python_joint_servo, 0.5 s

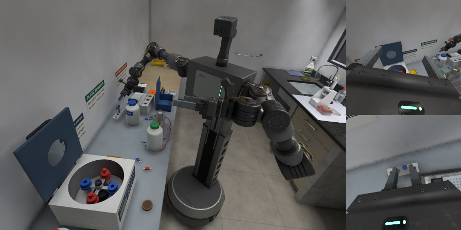R joints 60 103 -100 106 -25 -32 -45, 306 -743 182, 36 -46 -81, -78 -62 0, 30. L joints 68 46 -23 116 -56 8 -104, 547 158 643, 41 -91 -7, -87 -37 -32, 110. Torso joints 864. Base. Camera 961 503 940, -61 -57 -56, -71 70 7
right.servo_j([1.046, 1.794, -1.751, 1.853, -0.444, -0.555, -0.785])
right.gripper.move(0.030)
left.servo_j([1.193, 0.805, -0.400, 2.021, -0.971, 0.142, -1.813])
left.gripper.move(0.110)
torso.move(0.864)
base.move(0.000, 0.000, 0.000)

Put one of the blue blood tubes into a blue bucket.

right.servo_j([0.988, 1.678, -1.838, 1.717, -0.305, -0.531, -0.779])
left.servo_j([1.194, 0.804, -0.401, 2.020, -0.971, 0.141, -1.813])
